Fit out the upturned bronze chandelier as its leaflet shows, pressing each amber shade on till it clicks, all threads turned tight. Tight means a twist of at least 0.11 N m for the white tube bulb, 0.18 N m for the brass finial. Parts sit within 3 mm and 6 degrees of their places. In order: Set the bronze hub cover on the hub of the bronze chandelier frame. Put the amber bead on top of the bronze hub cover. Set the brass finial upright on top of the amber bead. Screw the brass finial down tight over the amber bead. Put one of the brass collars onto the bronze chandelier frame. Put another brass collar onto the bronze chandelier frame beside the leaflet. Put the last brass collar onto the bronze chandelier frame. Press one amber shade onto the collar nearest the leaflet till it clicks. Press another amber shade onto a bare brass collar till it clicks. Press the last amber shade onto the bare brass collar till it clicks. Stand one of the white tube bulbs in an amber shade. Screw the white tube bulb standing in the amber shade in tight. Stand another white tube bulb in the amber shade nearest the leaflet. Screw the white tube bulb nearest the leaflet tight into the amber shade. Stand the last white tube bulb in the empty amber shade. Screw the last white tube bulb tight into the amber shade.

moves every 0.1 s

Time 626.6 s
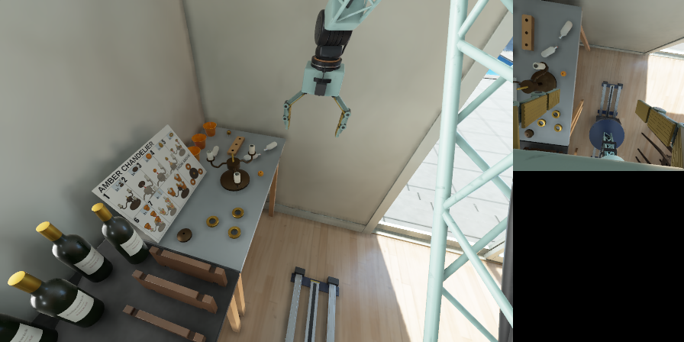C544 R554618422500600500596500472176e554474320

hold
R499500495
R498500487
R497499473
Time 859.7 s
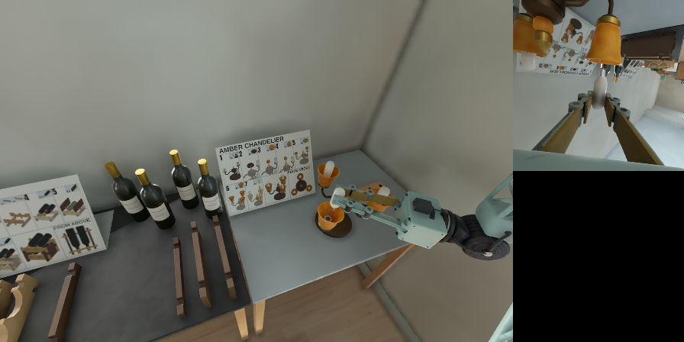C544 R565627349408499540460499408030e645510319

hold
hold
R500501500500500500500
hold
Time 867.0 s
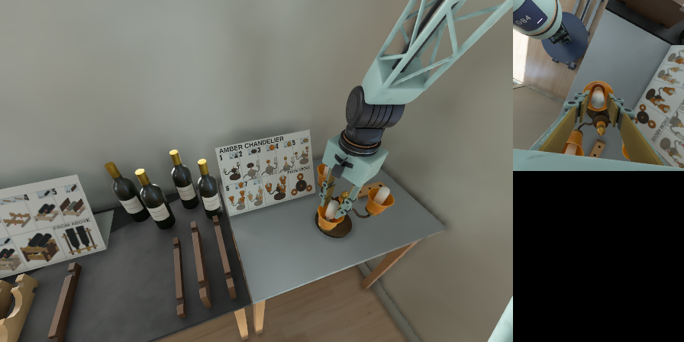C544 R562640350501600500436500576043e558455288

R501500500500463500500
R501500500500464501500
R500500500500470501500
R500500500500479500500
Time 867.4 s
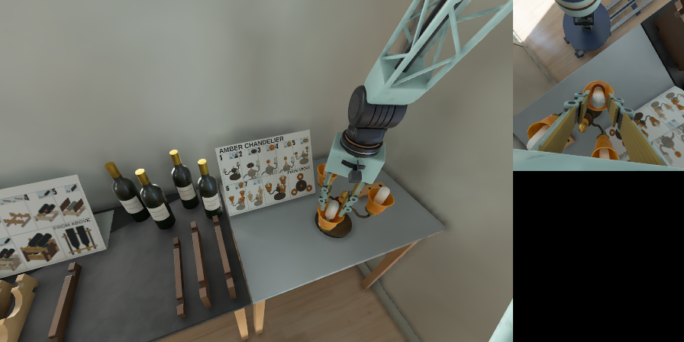C544 R562640350500600501408500538043e558455288

R499500500500489500500
R499500500500496500500
hold
hold
R501500500
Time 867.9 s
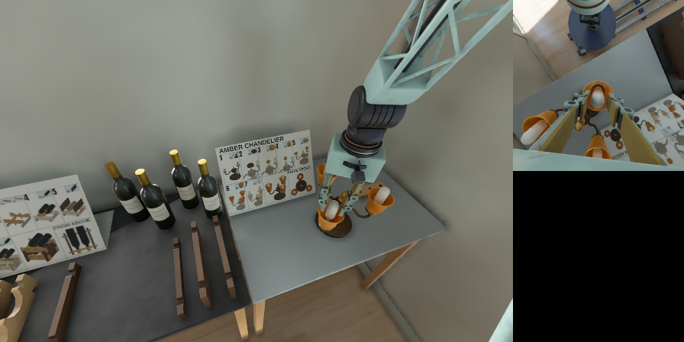C544 R562640350500600500405500532043e558455288

R501500500500500500484
hold
hold
hold
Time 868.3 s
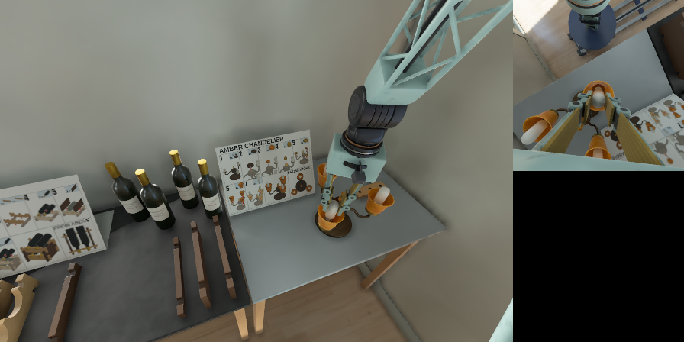C544 R562640350500600500405500532031e558455288

R500500500500503500500
R500500500500517500500
R500500500500533500495
R500500500500540500500
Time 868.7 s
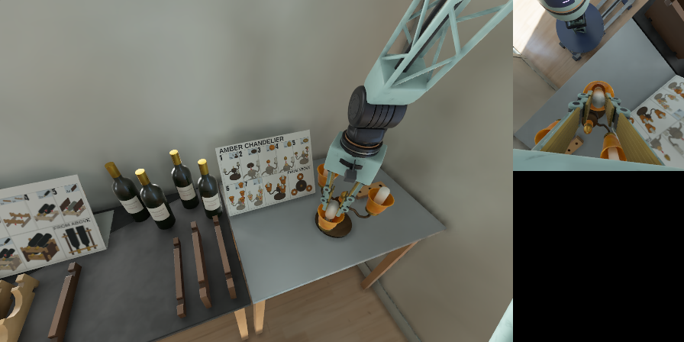C544 R562640350500600501420500560030e558455288

R500500500500541500500
R500500500500542500500
R500500500500542500500
R500500500500541500500
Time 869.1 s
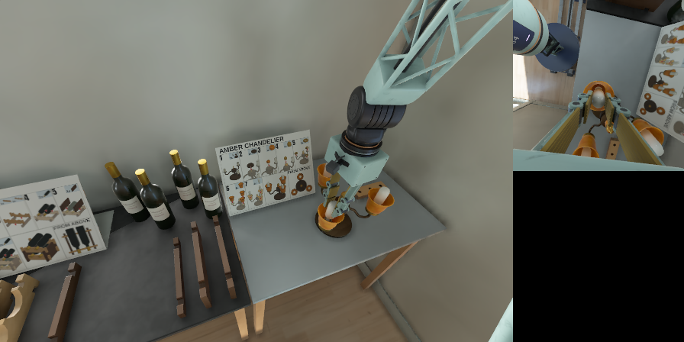C544 R562640350500600501469500595030e558455288

R500500500500541500500
R500500500500542500500
R500500500500542501500
R500500500500541501500
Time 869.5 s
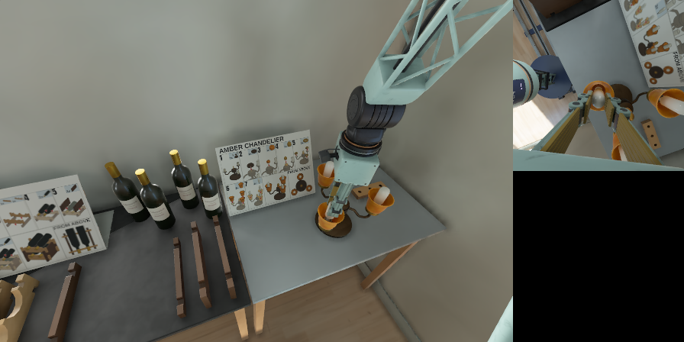C544 R562640350500600500530500595030e558455288

R500500500500541500500
R500500500500542500500
R500500500500542500500
R500500500500541501500
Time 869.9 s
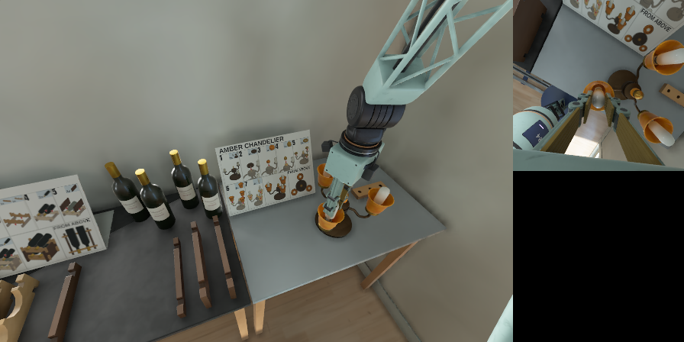C544 R562640350501600500580500561030e558455288

R500500500500541500500
R500500500500542500500
R500500500500542500500
R500500500500541501500
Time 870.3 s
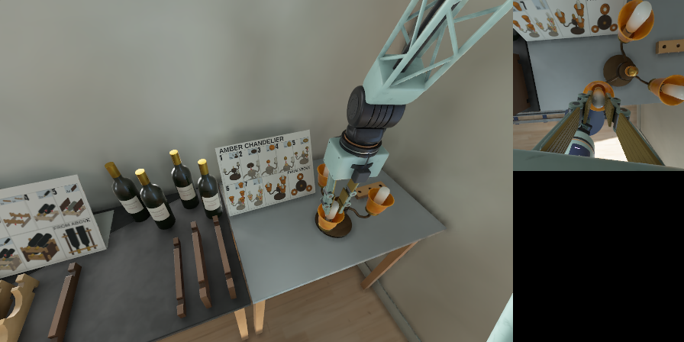C544 R562640350500600500600500503030e558455288

R500500500500541500500
R500500500500541500500
R500500500500542500500
R500500500500542500500
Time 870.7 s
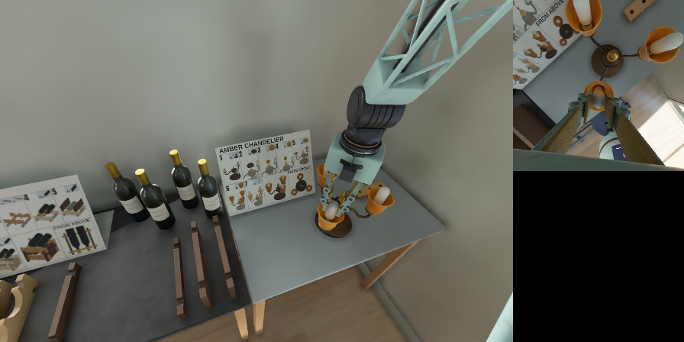C544 R562640350500600500584500445030e558455288

R500500500500541500500
R500500500500541500500
R500500500500542500500
R500500500500542500500
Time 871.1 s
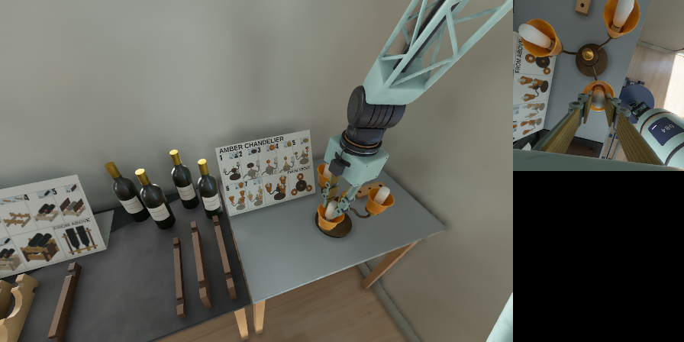C544 R562640350500600499537500407030e558455288

R500500500500541500500
R500500500500541500500
R500501500500542500500
R500501500500542500500
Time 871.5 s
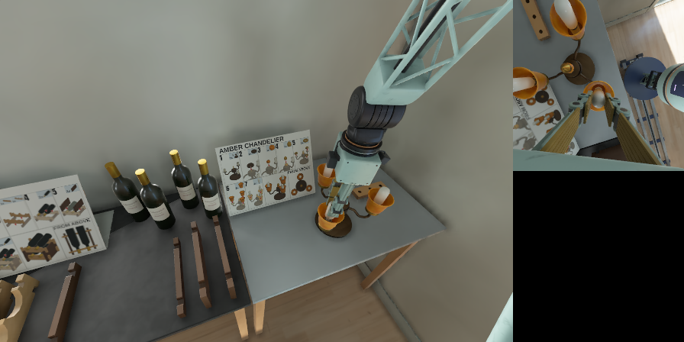C544 R562641350500600500476500403030e558456289

R500501500500541500500
R500501500500541500500
R500501500500541500500
R500501500500542500500
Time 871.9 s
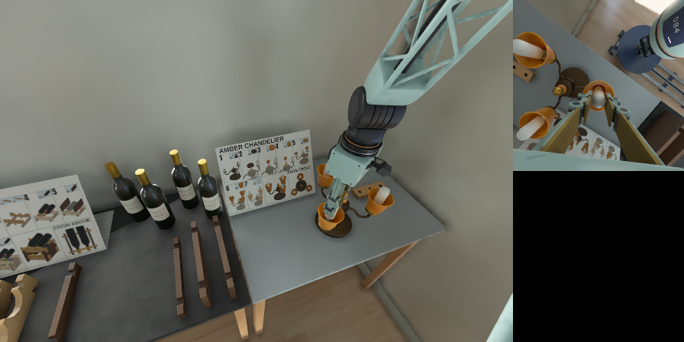C544 R562641350500600500425500434030e558455288

R500501500500542500500
R500501500500541500500
R500501500500532500500
R500500500500516500500
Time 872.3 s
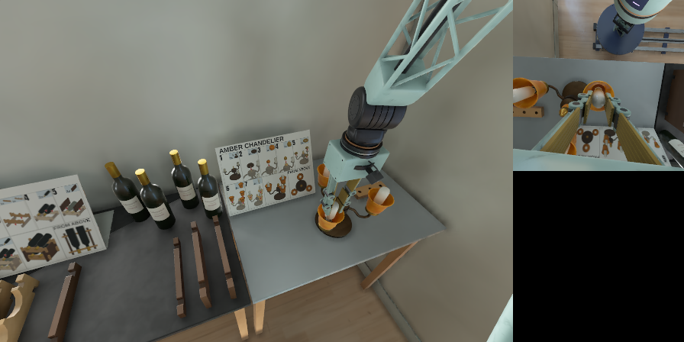C544 R562641350500600500402500480030e558455288

hold
hold
R500500500500500500510
hold
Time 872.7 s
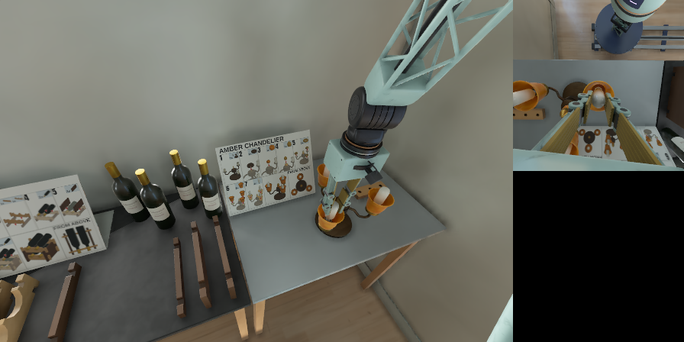C544 R562641350500600500402500481033e558455288

hold
hold
R500500500500497500500
R500500500500483500500
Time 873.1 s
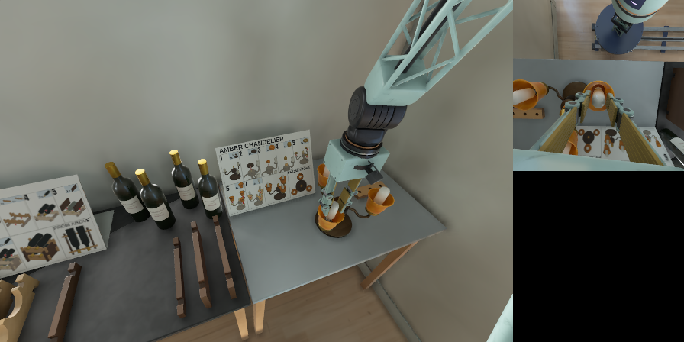C544 R562641350500600500403500477041e558455288

R500500500500468500500
R500500500500460500500
R500500500500459500500
R500500500500459500500
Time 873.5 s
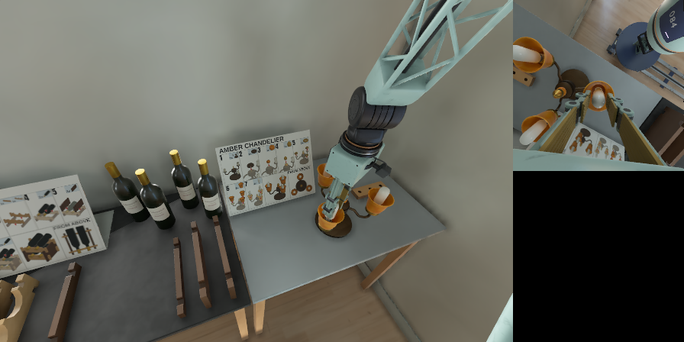C544 R562641350500600500431500428041e558456288

R500500500500459500500
R500500500500459500500
R500500500500460500500
R500500500500460500500
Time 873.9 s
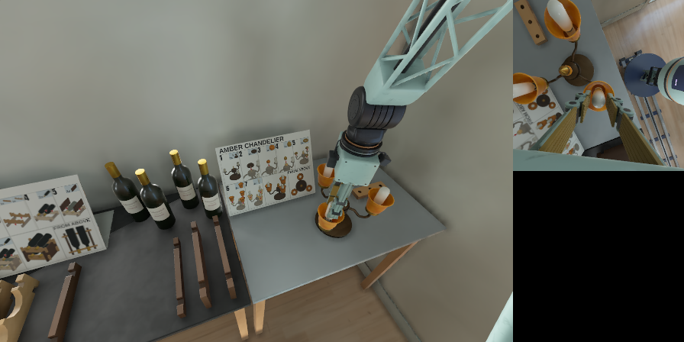C544 R562641350500600500484500401041e558456289

R500500500500459500500
R500500500500459500500
R500500500500459500500
R500500500500458500500
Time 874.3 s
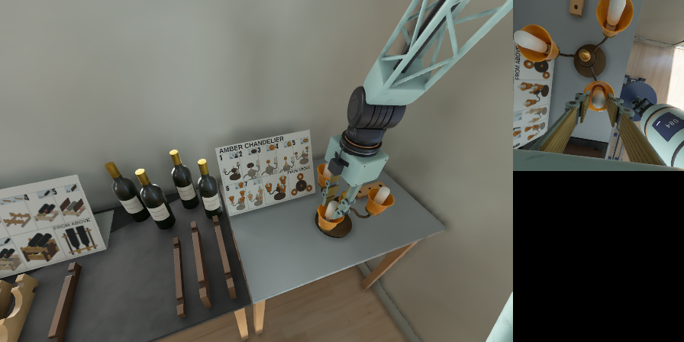C544 R562641350500600500544500410041e558456289

R500500500500457500500
R500500500500457500500
R500500500500458500500
R500500500500458500500
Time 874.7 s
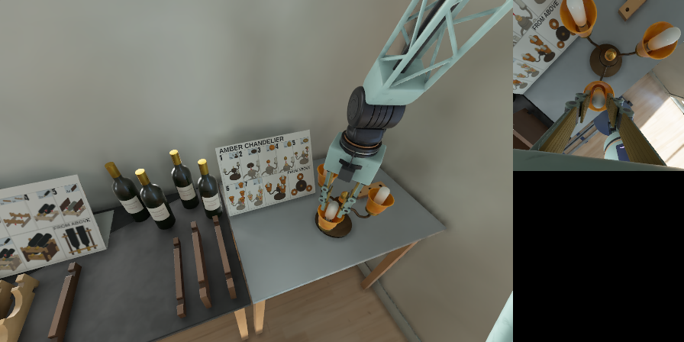C544 R562641350500600500588500453041e558456289

R500500500500458500500
R500500500500458500500
R500500500500458500500
R500500500500458500500
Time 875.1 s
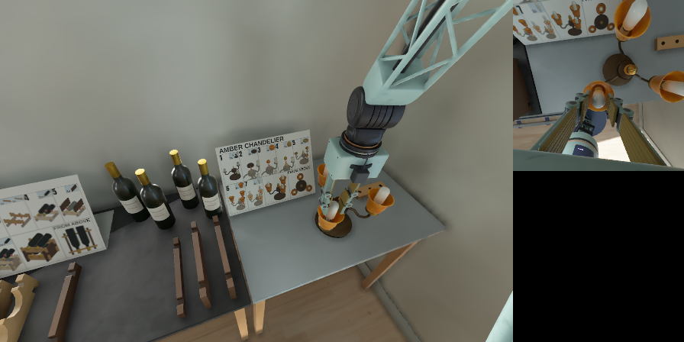C544 R562641350500600500599500514041e558456289

R500500500500458500500
R500500500500458500500
R500500500500457500500
R500500500500457500500
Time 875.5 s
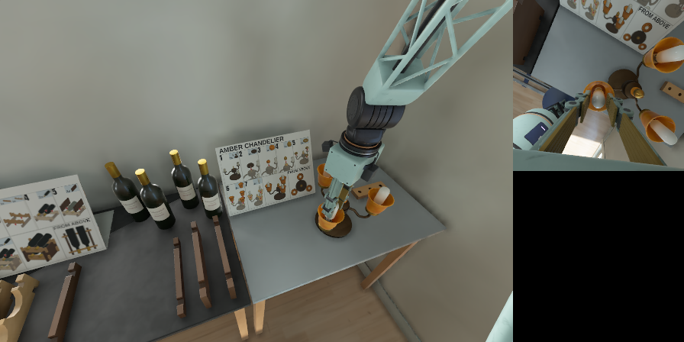C544 R562641350500600500572500570041e558456289

R500500500500458500500
R500500500500459500500
R500500500500460500500
R500500500500460500500
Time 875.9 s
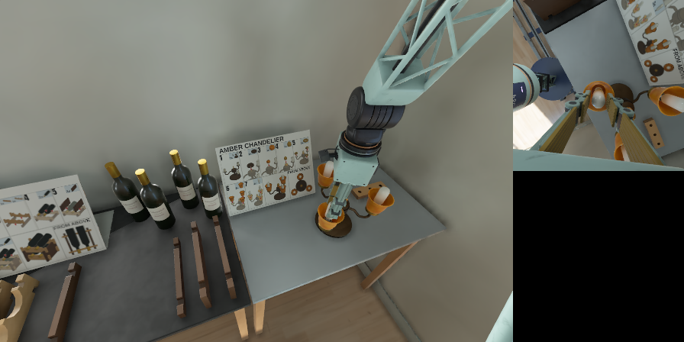C544 R562641350500600500519500598041e558456289

R500500500500459500500
R500500500500467500500
R500500500500483500500
hold
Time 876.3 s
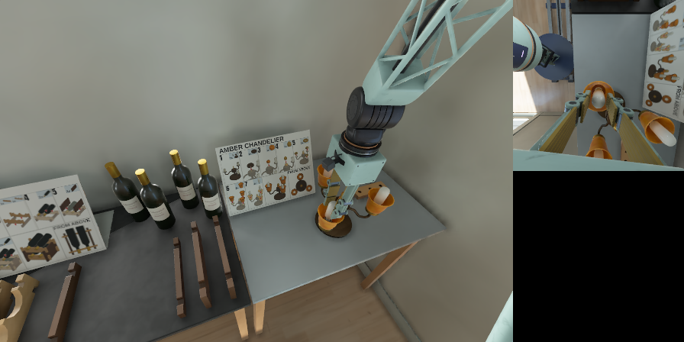C544 R562641350500600500481500598041e558456289

hold
R500500500500500500487
hold
hold
hold
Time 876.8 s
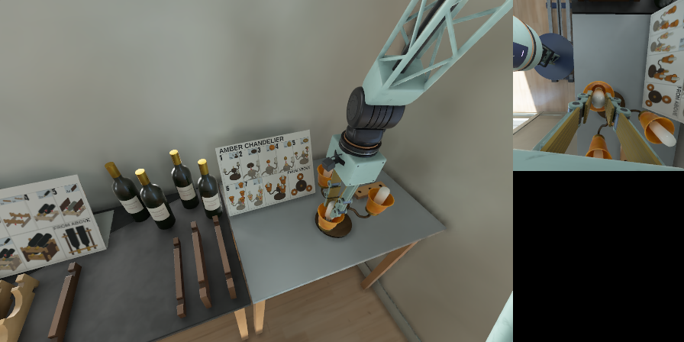C544 R562641350500600500481500598031e558456288

hold
hold
R500500500500508500495
R500500500500524500500
R500500500500536500500
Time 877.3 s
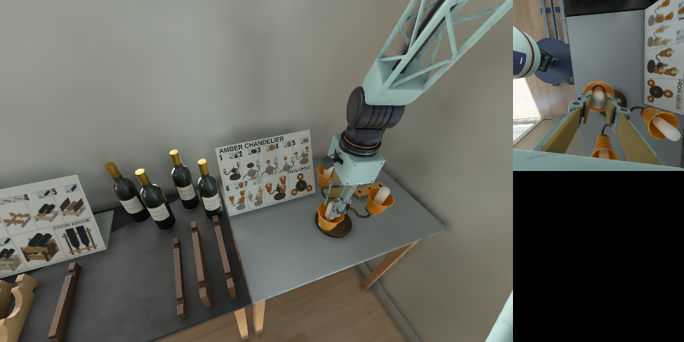C544 R562641350500600500496500600030e558456289

R500500500500540500500
R500500500500541500500
R500500500500541500500
R500500500500541500500
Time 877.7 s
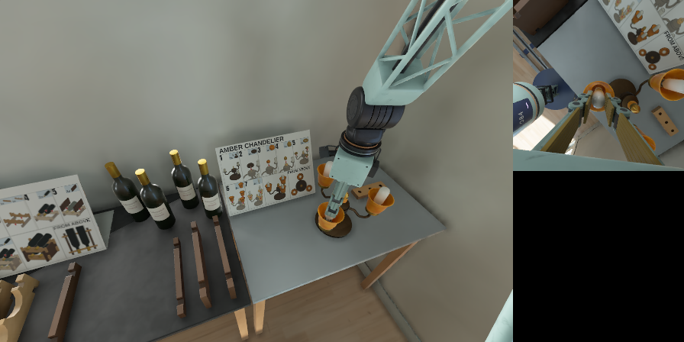C544 R562641350500600500554500584030e558456289

R500500500500541500500
R500500500500541500500
R500500500500541500500
R500500500500542500500
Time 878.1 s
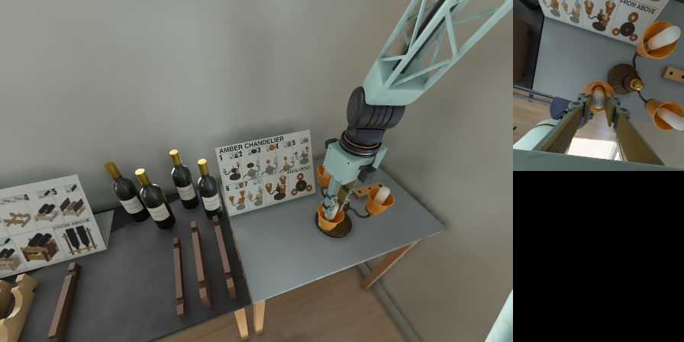C544 R562641350500600500592500539030e558456289

R500500499500543500500
R500500499500543500500
R500500500500542500500
R500500500500542500500
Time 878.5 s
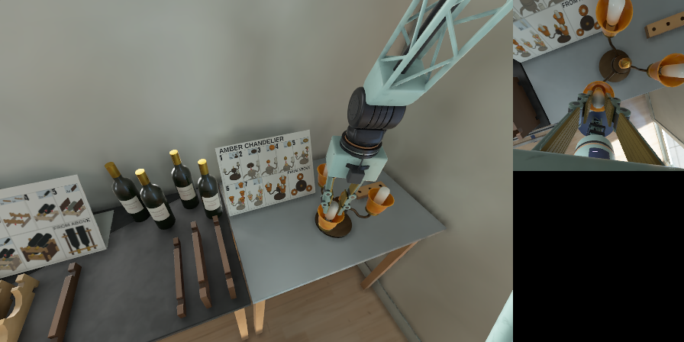C544 R562641350500600500597500477030e558456289

R500500500500542500500
R500500500500542500500
R500500500500543500500
R500500500500543500500
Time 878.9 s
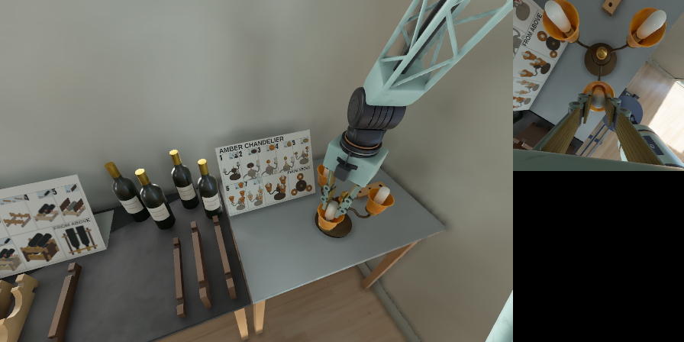C544 R562641350500600500565500424030e558456289

R500501500500542500500
R500501500500542500500
R500501500500542500500
R500501500500541500500
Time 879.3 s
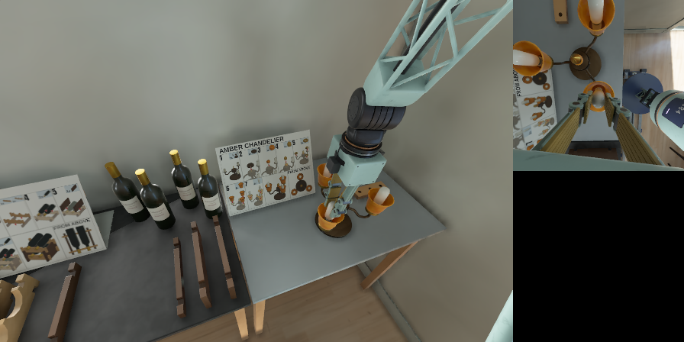C544 R562641350500600500509500400030e558456289

R500501500500541500500
R500501500500541500500
R500501500500541500500
R500501500500540500500
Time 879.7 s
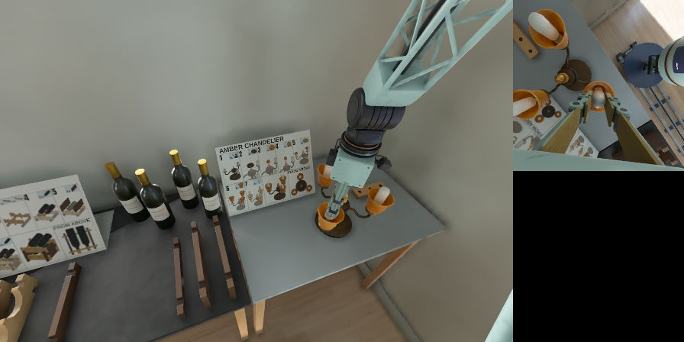C544 R562641350500600500450500413030e558456289

R500501500500540501500
R500501500500541501500
R500501500500541500500
R500501500500540500500
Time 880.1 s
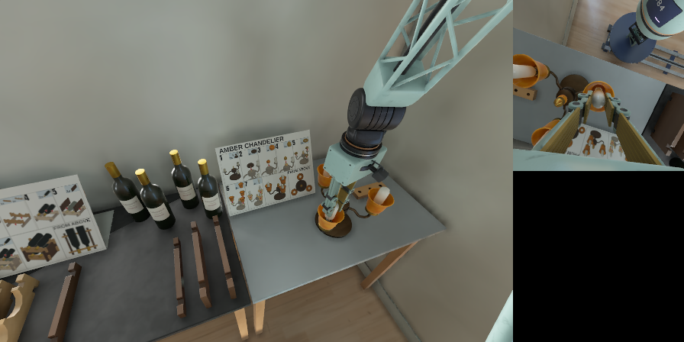C544 R562641350500600500410500457030e558456289

R500501500500529500500
R500500500500513500500
hold
hold
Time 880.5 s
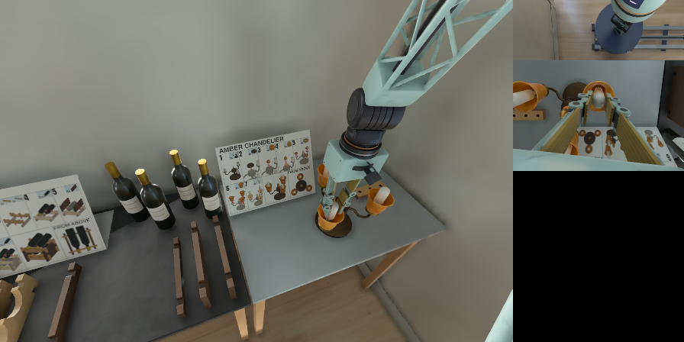C544 R562641350500600500402500481030e558456289

R500500500500500500510
hold
hold
hold
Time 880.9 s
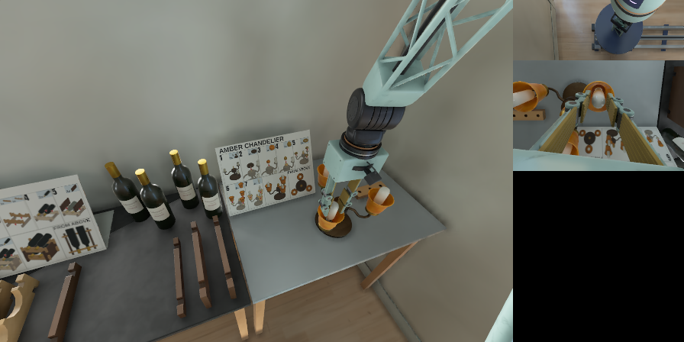C544 R562641350500600500402500482041e558456289

R500500500500494500500
R500500500500479500500
R500500500500466500500
R500500500500460500500
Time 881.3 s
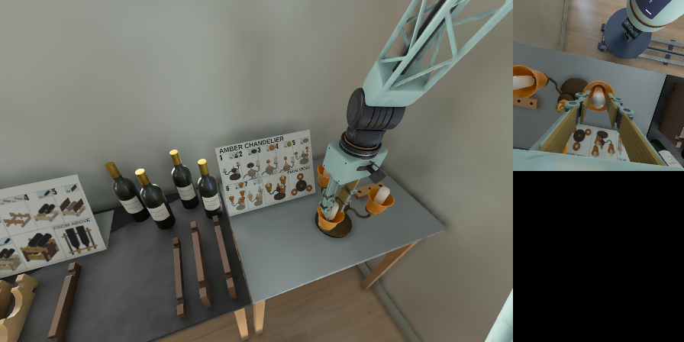C544 R562641350500600500410500456041e558456289

R500500500500459500500
R500500500500459500500
R500500500500459500500
R500500500500459500500
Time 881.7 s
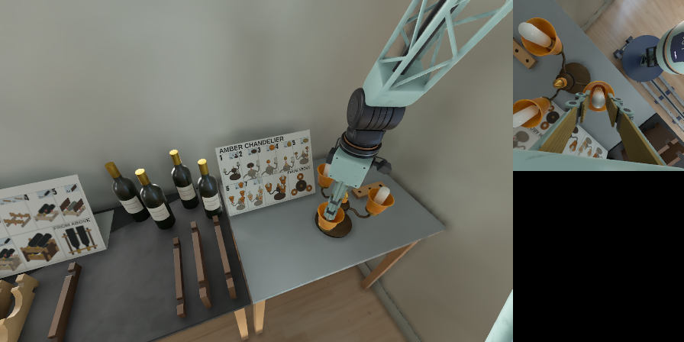C544 R562641350500600500452500412041e558456289

R500500500500459500500
R500500500500459500500
R500500500500459500500
R500500500500459500500
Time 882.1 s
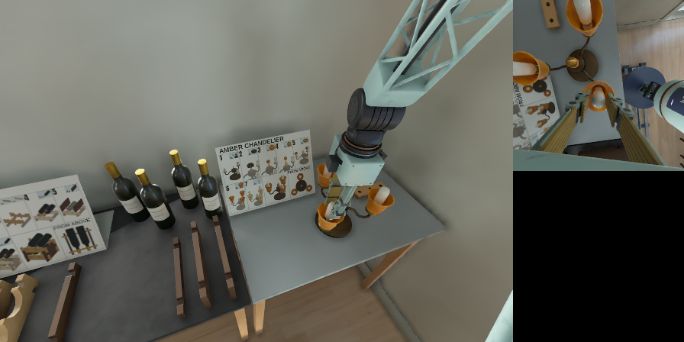C544 R562641350500600500511500401041e558456289

R500500500500460500500
R500500500500460500500
R500500500500459500500
R500500500500459500500
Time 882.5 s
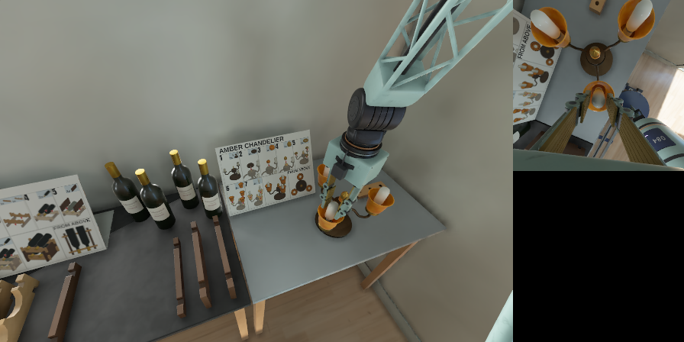C544 R562641350500600500565500424041e558456289

R500500500500459500500
R500500500500459499500
R500500500500459499500
R500500500500459500500
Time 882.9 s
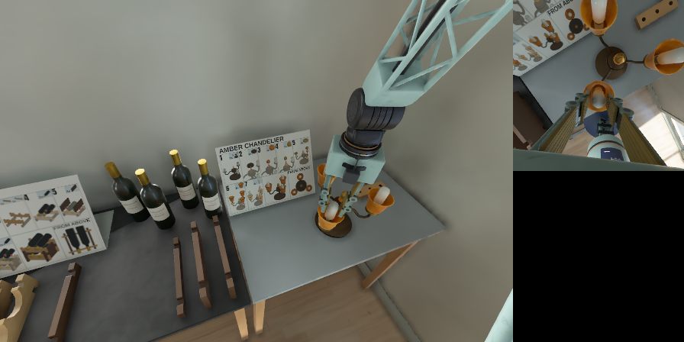C544 R562641350500600500597500475041e558456289

R501500500500459500500
R500500500500459500500
R499500500500459500500
R500500501500460500500
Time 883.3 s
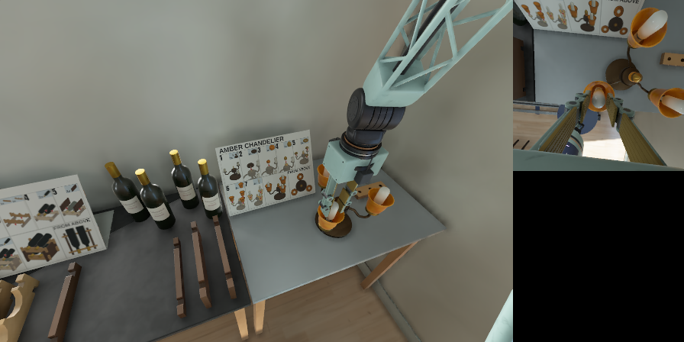C544 R562641350500600500594500535041e558456289

R500500500500460500500
R500500500500459500500
R500500500500459500500
R500500500500459500500
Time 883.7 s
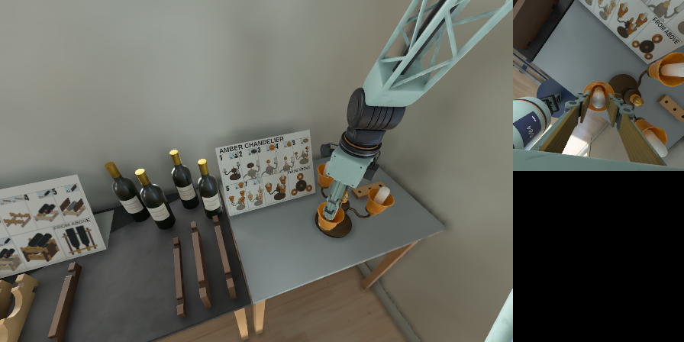C544 R562641350500600500558500582041e558456289

R500500500500459500500
R500500500500459500500
R500500500500459500500
R500500500500462500500
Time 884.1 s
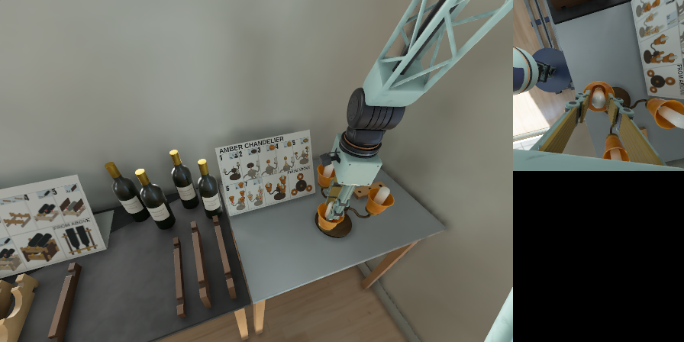C544 R562641350500600500500500600041e558456289

R500500500500476500500
hold
hold
R500500500500500500487
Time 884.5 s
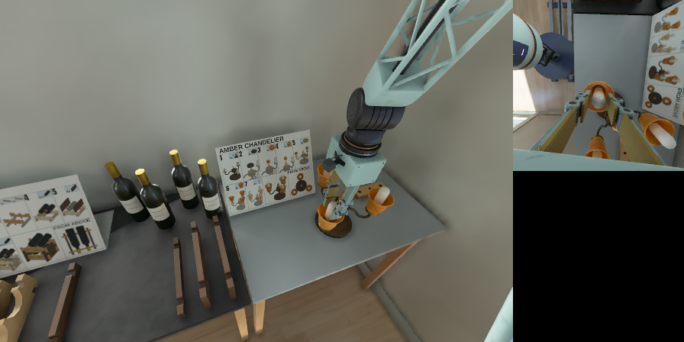C544 R562641350500600500479500598041e558456289

hold
hold
hold
R500500500500503500500
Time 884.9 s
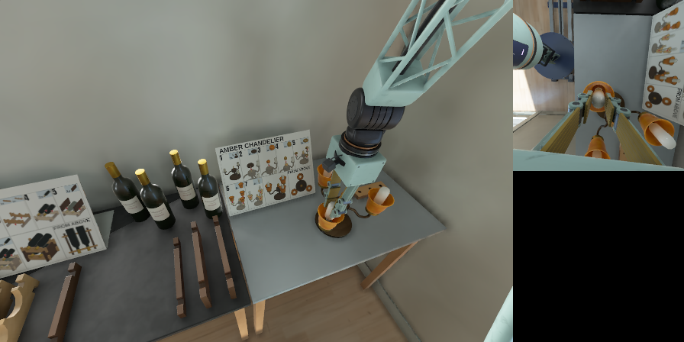C544 R562641350500600500479500598031e558456289

R500500500500517500500
R500500500500532500495
R500500500500540500500
R500500500500541500500
